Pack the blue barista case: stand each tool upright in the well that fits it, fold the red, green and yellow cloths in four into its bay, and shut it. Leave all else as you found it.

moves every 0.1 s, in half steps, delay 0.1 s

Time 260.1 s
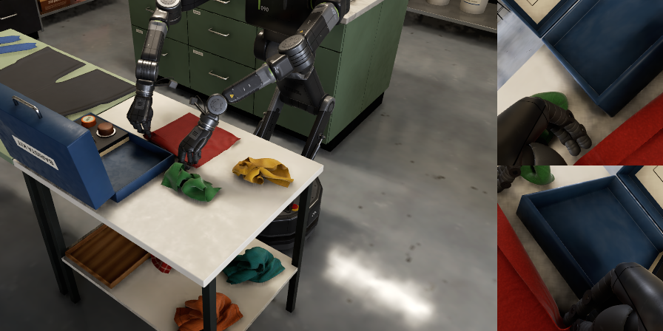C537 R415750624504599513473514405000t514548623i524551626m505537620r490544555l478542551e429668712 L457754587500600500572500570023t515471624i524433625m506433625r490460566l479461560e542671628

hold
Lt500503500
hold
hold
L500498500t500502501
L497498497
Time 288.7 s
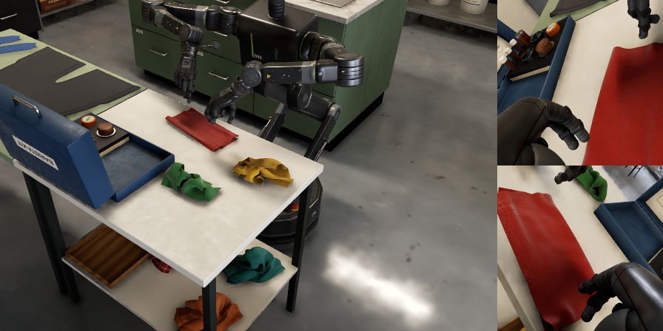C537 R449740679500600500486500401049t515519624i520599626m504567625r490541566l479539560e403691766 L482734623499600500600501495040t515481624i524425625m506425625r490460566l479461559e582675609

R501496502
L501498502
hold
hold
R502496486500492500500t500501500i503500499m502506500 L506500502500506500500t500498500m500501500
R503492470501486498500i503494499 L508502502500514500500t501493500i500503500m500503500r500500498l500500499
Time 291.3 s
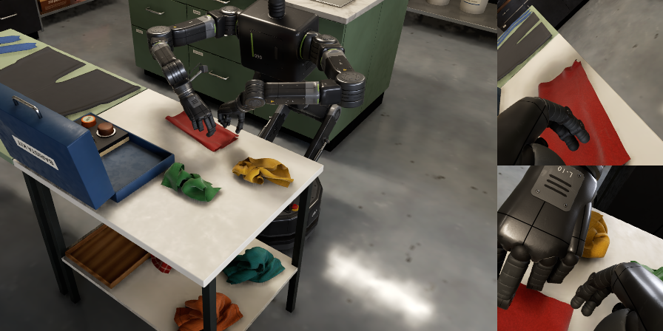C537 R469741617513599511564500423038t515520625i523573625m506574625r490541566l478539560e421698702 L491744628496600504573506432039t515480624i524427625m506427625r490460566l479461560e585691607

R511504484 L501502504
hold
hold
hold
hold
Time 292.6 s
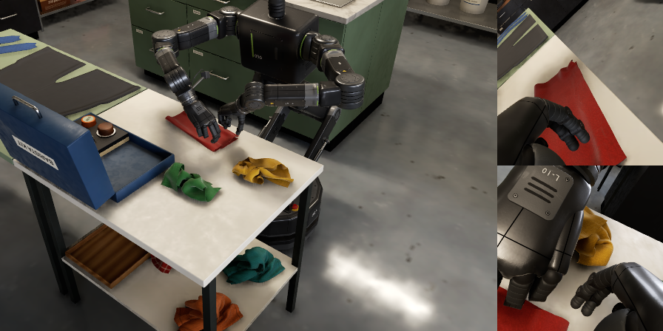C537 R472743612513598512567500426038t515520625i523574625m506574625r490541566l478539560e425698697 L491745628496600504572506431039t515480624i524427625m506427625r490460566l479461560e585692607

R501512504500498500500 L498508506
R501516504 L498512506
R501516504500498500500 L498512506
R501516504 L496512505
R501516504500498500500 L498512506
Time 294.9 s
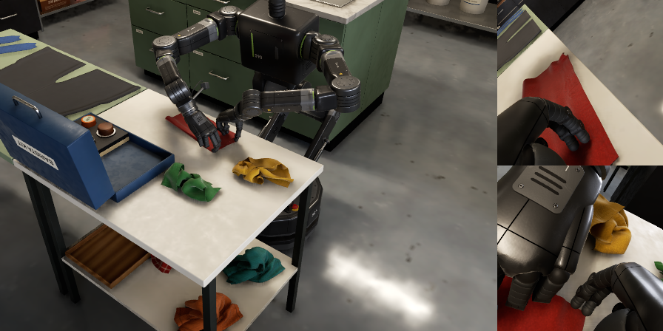C537 R472754614513598512570500428038t515520625i523574625m506573625r490541566l478539560e425705698 L489754630496600504572505431039t515481625i524427625m506427625r490460566l479461560e582695607

hold
R496504505t500506500i500495500m500495501 L498504506t500493499i500504500m500505500
R496504507m500495500 L496504507
R493504508t500506500i500495500m500495500 L495504509t500494500i500504500m500505500
Rt500505500i500495500m500495500 L496504507t500496500i500504500m500505500
R496502507t500505500i500495500 L496504507t500496500i500504500m500505500
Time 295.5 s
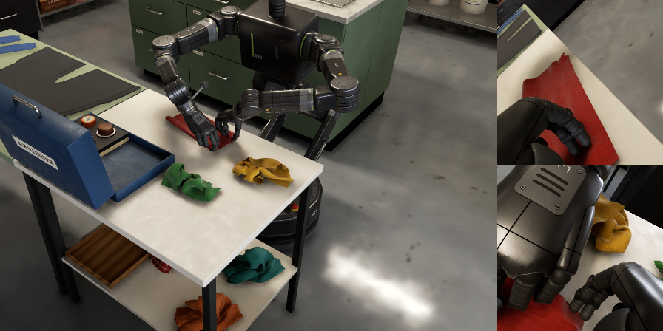C537 R471754615513598512570500428026t516527625i523568626m506567625r490541566l478539560e424705699 L488754631496600504572505431030t515477625i524431625m506432625r490460566l479461560e581695606

R496502507t499505500i500494500m500496501 L496504507t500495500i500504500m500505500
R494502507t499505500i500494500m500496501 L495504509t500494500i500504500m500505500
R494502507t500506500i500494500m500496501 L495504509t500494500i500504500m500505500
R493504508t500506500i500494500m500496501 L495504509t500493499i500504500m500505500
Rt500506500i500494500m500496501 L496504507t500493499i500505500m500505500
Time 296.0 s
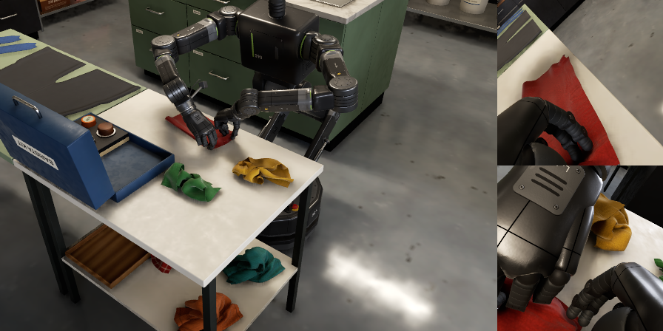C537 R470754616513598512570500428011t515534625i524559626m506559625r490541566l478539560e424705700 L487754632496600504572505431019t515473625i524437625m506440625r490460566l479461560e580695606

R496504507t499506499i500494499m500496500 L496504507t500494500i500505500m500505500
R496504507t499507499i500493499m500496500 L496504507t500495500i500505500m500505500
R496502507t499506500i500494500m500496501 L496504507t500495500i500505500m500505500
R496502507t499506500i500494499 L496504507t500493499i500505500m500505500
Ri499493498m500496500 Lt500492499i500506500m500505500
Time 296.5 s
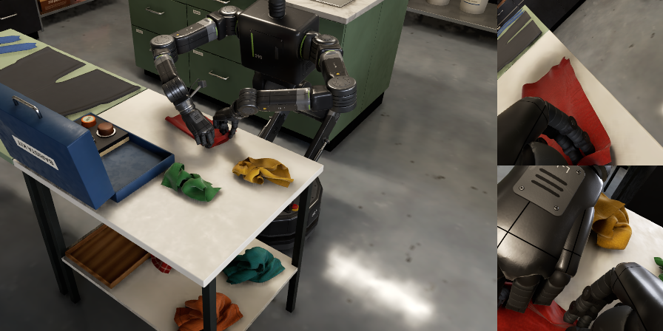C537 R469754617513598512570500428000t515539626i525553626m506553625r490541566l478539560e423705701 L486754633496600504572506431007t515468625i524445626m506447626r490460566l479461560e579695606

Rt500502498i499494498m500494499 Lt500492499i500506499m500506499
Rt500508497i498496499m500498499 Lt500497499i500506499m500501499
Rt501517494i497493497m499495497r500500498l501500498 Lt501490497i499504498m499504498
R497504503t502525491i496490496m499492495r500500497 Lt502482494i497507497m499507496r500500497l500500498
Rt502528489i496489495m499490495r500500497l501500497 Lt503474491i496509496m499511495l501500497
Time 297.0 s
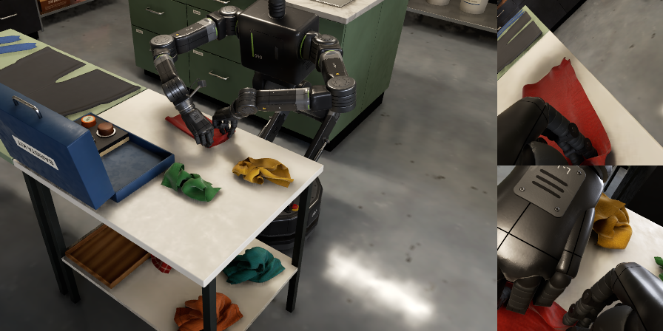C537 R469754617513598512570500428000t515539626i525551626m506551625r490541565l479539559e422705701 L486754634496600504572506431002t514467625i524450625m506450625r490460566l479461560e579695606

Ri496488495r500500497 Lt503473490i497510496m499512494r500500497
Rm498491495r500500497l501500497 Lr500500497l501499497
Rr500500497 Lr500500497
Rr500500497l500500498 Lr500500497l500500498
Rr500501497l500500498 Lr500500497l500500498
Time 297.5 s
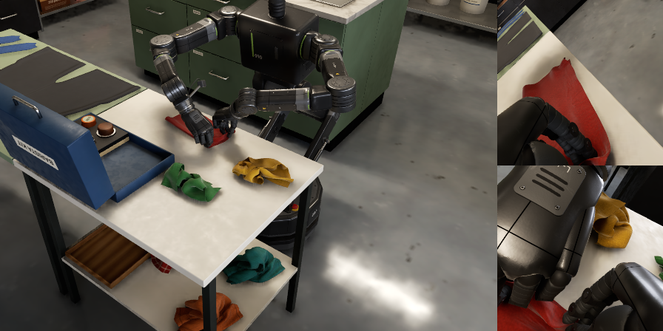C537 R469754617513598512570500428000t516541625i525551626m506550624r490540560l479539555e422705701 L486754634496600504572506431000t514466625i524451625m507450626r490460561l479460555e579695606

Rl500500498 Ll500500498
Rr500501498l500501498 Lr500499497l500499498
Rr500501498 Ll500499498
hold
Rr499501499l500501499 Lr499499499l500499499
Rr499501499 Ll500499499
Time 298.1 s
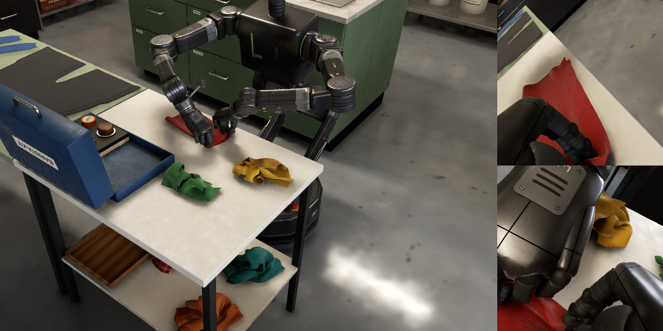C537 R469754617513598513570500428000t516541625i525551626m506550624r490542556l478541551e422705701 L486754634496600504572506431000t514466625i524451625m507450626r490459557l478458551e579695606

R497498503l500501499 L501502504r500498499
R496494505 L498496506
R491486508 L493488508
R490478512r500501500e489484509 L490482512
R490474514 L489476516
R489474516 L489476516
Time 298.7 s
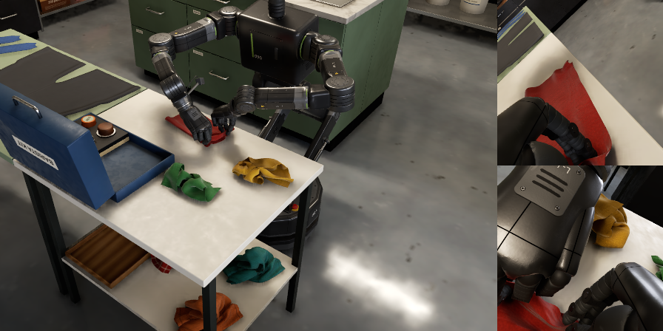C537 R467752619512598513570500428000t516541625i525551626m506550624r490543556l478542551e421704702 L484752635496600504572506431000t514465625i524451625m507450626r490457556l478458551e578694606

R488474513 L488476513
R488476513 L488476513e483482501
R491480510 L491480510
R493484508 L493486508
R498492506 L498492506
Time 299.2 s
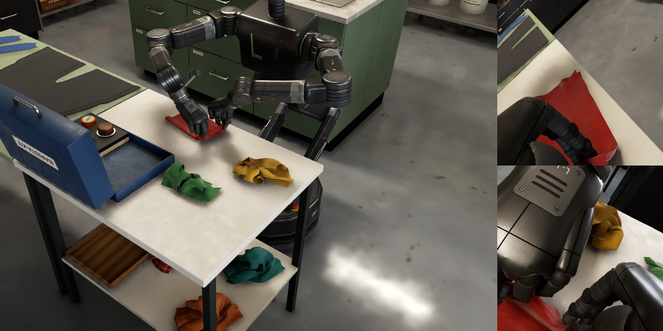C537 R464746621513598512570500428000t516541625i525551626m506550624r490543556l478542551e418701705 L481747638496600504572506431000t514465625i524451625m507450626r490457556l478458551e575690606

hold
hold
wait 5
R496492507498500499500 L496492507498500499500
R490484512 L490484514497500497500
R482474518495500496500 L482474520495500496500
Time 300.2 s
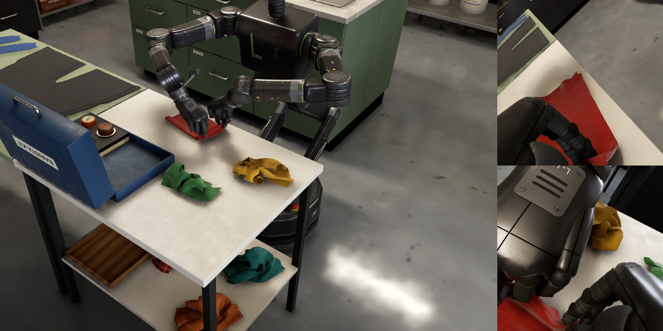C537 R464746622513598512570500428000t516541625i525551626m506550624r490543556l478542551e418700706 L481746638496600504572505431000t514465625i524451625m507450626r490457556l478458551e574690606

R479468523495500494500 L477470522495500494500
R476466526493500494500 L474466526495500494500
R476466526493500494500 L474464526493500494500
R476466526495500494500 L476464526493500496500
R476464526495500494500 L476464526493500496500e461466512
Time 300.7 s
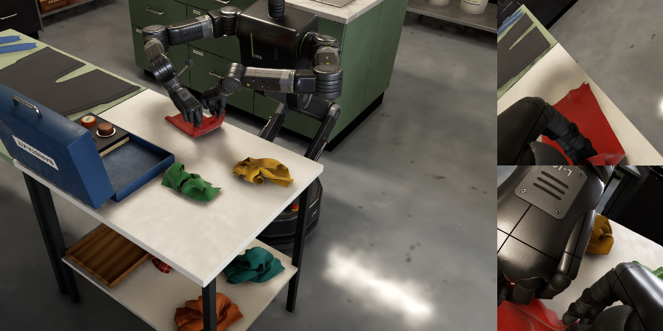C537 R458738627517598507570494428000t516541625i525551626m506550624r490543556l478542551e413700713 L475738643501600500572499431000t514465625i524451625m507450626r490457556l478458551e565683608

R476464524495500494500 L476466526495500494500e461466514
R476466524495500494500 L476464524495500494500
R481472522495500494500 L482472520495500494500
R487480515 L487480515
R495488509 L495488509
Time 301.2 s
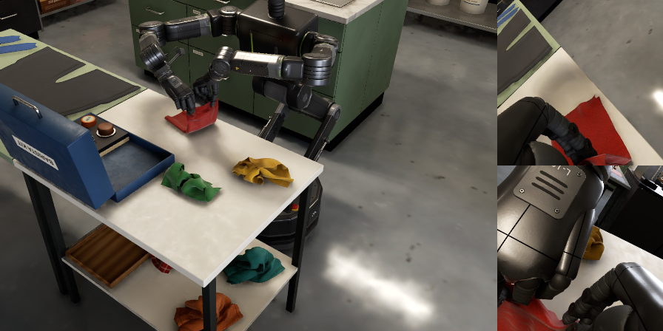C537 R452730633521598503569487429000t516541625i525551626m506550624r490543556l478542551e409699721 L469730649506600495572492431000t514465625i524451625m507450626r490457556l478458551e556675611

R501494502500498500500
hold
hold
hold
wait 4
R498502506498500499500 L499502504498500499500
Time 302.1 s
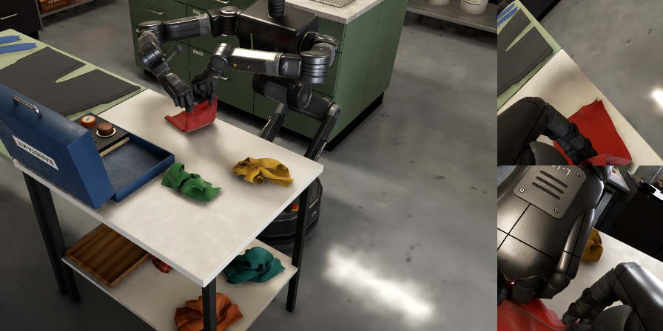C537 R452729633522598503569486429000t516541625i525551626m506550624r490543556l478542551e409698722 L468729650506600495572492431000t514465625i524451625m507450626r490457556l478458551e555674611

R493508508497500497500e494504515 L495508509497500497500
R487516515495500496500 L488516513495500494500
R484518518493500494500 L484520518495500494500
R482522520493500494500 L482522520495498494500
R482522520493500494500 L482522520493498494500
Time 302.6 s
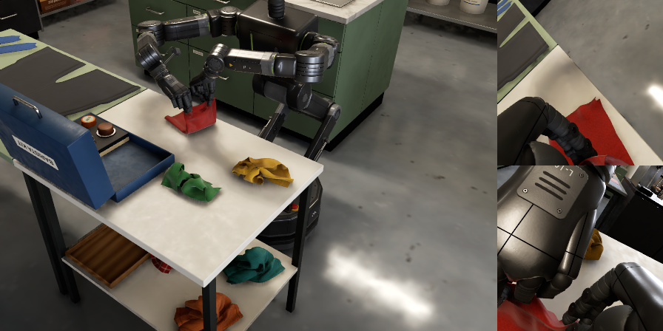C537 R449732636525597500569482430000t516541625i525551626m506550624r490543556l478542551e407701726 L466732652509599492572488431000t514465625i524451625m507450626r490457556l478458551e550674613

R482522520493500494500 L482522520493498494500e461490518
R484522520493500494500 L484520520493500496500
R484522520493500494500 L484522520495500496500
R484522518493500494500 L484522520495498494500
R482522518493500494500 L484522518495498494500
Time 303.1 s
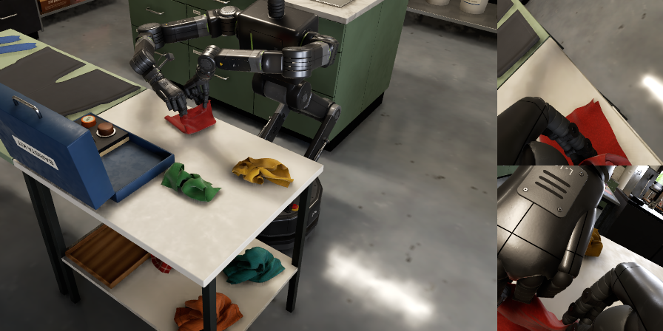C537 R444738640530595494568474431000t516541625i525551626m506550624r490543556l478542551e405707734 L461738657514598487572481433000t514465625i524451625m507450626r490457556l478458551e541673617

R482522518493500494500 L482522518493498494500
R482522520493500494500 L484522520493500494500
R484522518493500494500 L484522520493500494500
R482524520493500494500 L484522518495500496500
R484522518493500494500 L482522518495498496500
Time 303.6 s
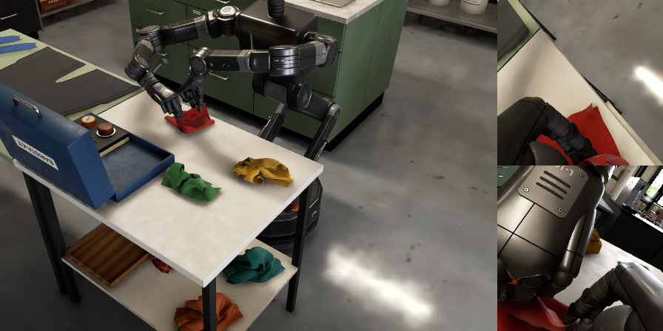C537 R439744645536593489566466433000t516541625i525551626m506550624r490543556l478542551e405712741 L456744661520596482571473435000t514465625i524451625m507450626r490457556l478458551e531674622

R482522518493500494500 L484522520495498494500
R485520516493500494500 L484520518493498494500
R487516515495500494500 L487516515
R492512512497500497500 L492512512497500497500
R496504507
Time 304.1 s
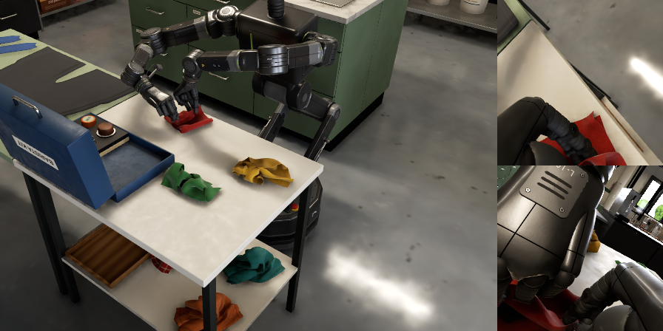C537 R435750649541590484564459435000t516541625i525551626m506549624r490543556l478542551e406717747 L452750666525594478570467437000t514465625i524451625m507450626r490457556l478458551e523676627

L501500502
hold
L502498501
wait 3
R505498497e499494498
hold
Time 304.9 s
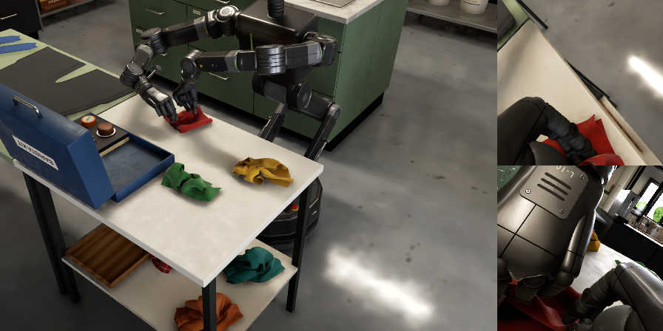C537 R434751650541589483564458435000t516541625i525551626m506549624r490543556l478542551e406718748 L451751666526594478570466437000t514465625i524451625m507450626r490457556l478458551e522677628

hold
hold
R501498502 L502498501e499512498
R498498506 L501498502e497520497
R496498507 L499500502e497522497
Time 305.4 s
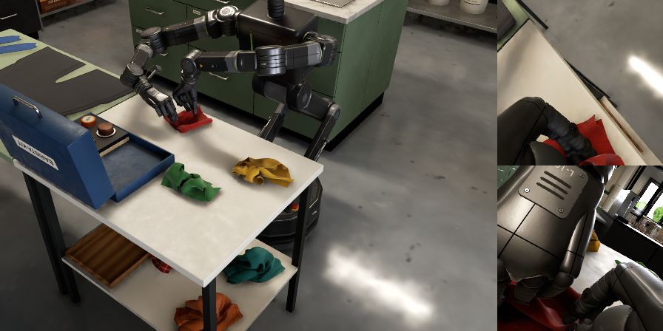C537 R434751650541590483564458435000t516541625i525551626m506549624r490543556l478542551e405717748 L451751667525594478570466437000t514465625i524451625m507450626r490457556l478458551e522678628

R493498508 L499500502e496518499
R493500508 L501500504e496518499
L501498502e496518499
R499500504
hold
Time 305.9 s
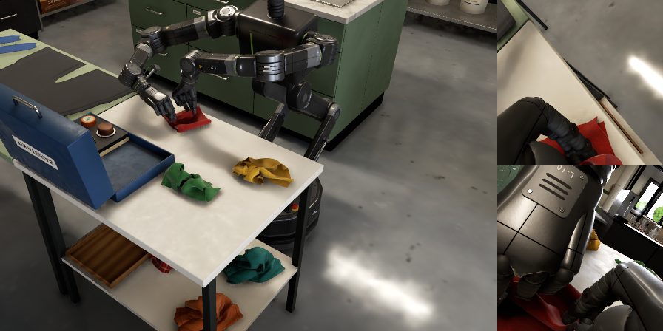C537 R433751651541589483564458435000t516541625i525551626m506549624r490543556l478542551e405717749 L450752667526594478570466437000t514465625i524451625m507450626r490457556l478458551e522682627

R502498501 L502498501
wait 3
R498498506t502521491i496490496m500494497l500500501 L498498506501500502500t503478492i497506497m498509495r499500501l500500501
R493498508503500503500t500506496i498501499m500505499r500500503l501498502 L493498508503500505500t502490496i499496500m499498498r500501504
R490498512505500506500t500489499i500513500m500516501r500496506l501498505 L492500512505500506500t501505499i500484501m499485499r500502508l501501504
R490498512505500506500t499482499i500516500m500518501r500497509l501498507 L492500512505500506500t501511500i501482501m500482500r500501505l501502505e496522499
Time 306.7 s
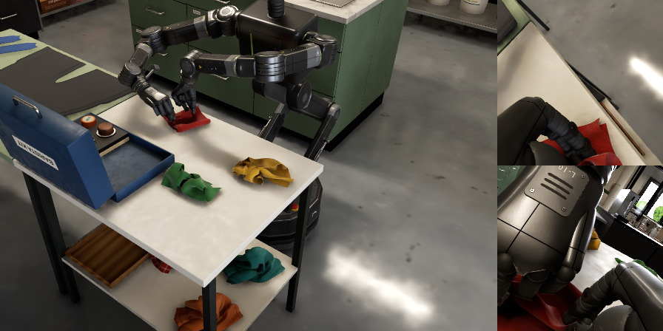C537 R432752652541590484564459435000t516542625i525553626m506551624r490543557l478541552e405717750 L450752668524595478571468437001t514464625i524449625m507448625r490458557l478458552e521683627

R490498512505500506500t499481501i499515499m500516502 L492498512505500506500t500514501i500484500m500484501e496528499
R490498512507500506500t500490500i499507499m500507500r500501503l500500503 L490498512505500506500t500508500i500493499m500493500r500500502e496528499
R491496510505500506500t500497500m500501500r500500501l500500502 L490498512505500506500m500499500l500500502e498526499
R492500512505500506500m500499500 L490500512505500506500r500500502e496526501
R490498512505500506500 L490498512505500506500r500500502l500500502e498524501
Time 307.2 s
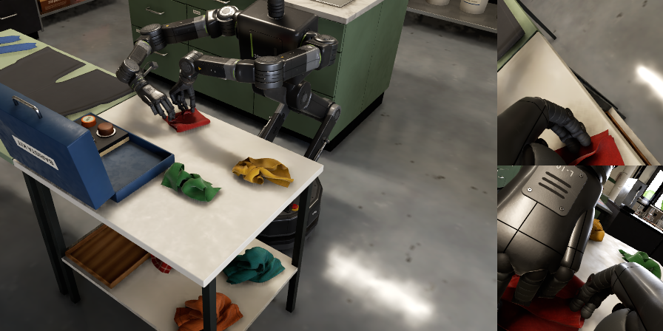C537 R428752655536592488566465433031t515524624i524569625m506570625r490540565l478539559e405715751 L446752671520596482572473436031t515476624i524431625m507430625r490459564l479460557e521689626

R492498512507500504500 L492500512505500506500e498524501
R491498510505500504500 L492500512505500506500r500501501l500501501e498524501
R491500510505500506500t500503500m500499500 L493500510505500506500e498526501
R490500512505500506500t501507499i500497500m500497499r500500498l501501498 L490498512505500506500e497528503
R493496510505500506500t501510498i499496499m500495498r500500497 L491498510505500506500e497524503
